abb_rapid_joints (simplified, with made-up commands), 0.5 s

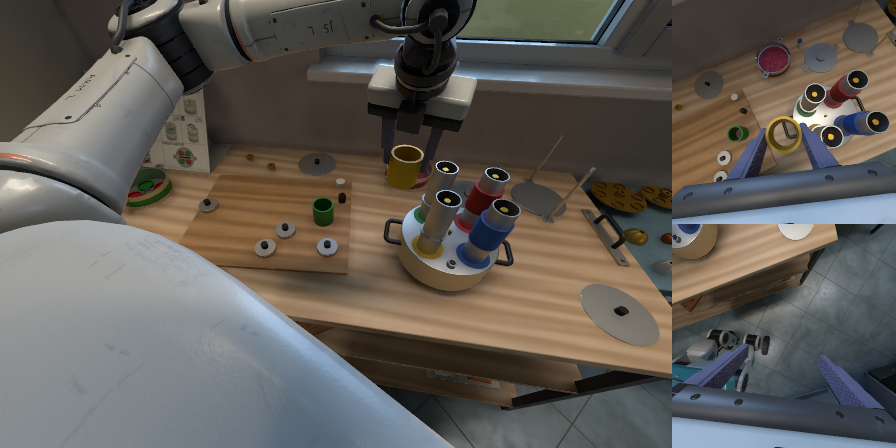R joints 18 108 9 132 -59 98 -138, 269 -350 305, 0 0 -100, 0 -100 0, 128. L joints 102 38 -86 102 -99 94 75, 535 176 281, 36 9 -93, 21 -98 -1, 58. Torso joints 369. Base. Head 36 49. Camera 133 45 555, 53 39 -75, 59 -81 0
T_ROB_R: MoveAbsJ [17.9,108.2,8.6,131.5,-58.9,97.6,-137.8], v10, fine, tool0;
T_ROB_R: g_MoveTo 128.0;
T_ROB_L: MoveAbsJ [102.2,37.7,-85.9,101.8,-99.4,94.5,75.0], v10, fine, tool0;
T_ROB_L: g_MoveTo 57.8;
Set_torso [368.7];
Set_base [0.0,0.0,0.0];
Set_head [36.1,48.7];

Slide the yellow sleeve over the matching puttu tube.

T_ROB_R: MoveAbsJ [18.0,108.1,8.5,131.5,-58.9,97.7,-137.9], v10, fine, tool0;
T_ROB_L: MoveAbsJ [102.4,36.6,-85.6,101.3,-99.2,94.6,75.5], v20, fine, tool0;
T_ROB_L: g_MoveTo 47.8;
Set_head [36.0,48.7];
